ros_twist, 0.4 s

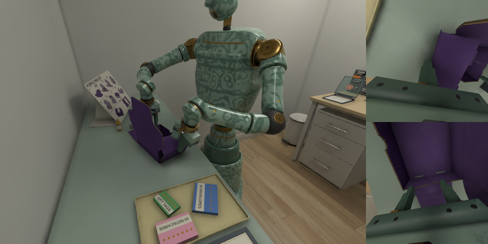R 481 -121 878, 0 0 -100, 100 0 0, 62. L 486 133 874, 8 -32 -95, -1 -95 32, 0. Base. Camera 865 596 1314, -58 -67 -46, -76 65 -1

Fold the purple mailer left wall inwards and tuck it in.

right_twist: {linear: {x: 0.000, y: 0.000, z: 0.000}, angular: {x: 0.00, y: 0.00, z: 0.00}}
right_gripper: {position: 0.063}
left_twist: {linear: {x: 0.001, y: -0.031, z: 0.025}, angular: {x: -0.38, y: 0.00, z: 0.00}}
left_gripper: {position: 0.000}
cmd_vel: {linear: {x: 0.000, y: 0.000}, angular: {z: 0.000}}
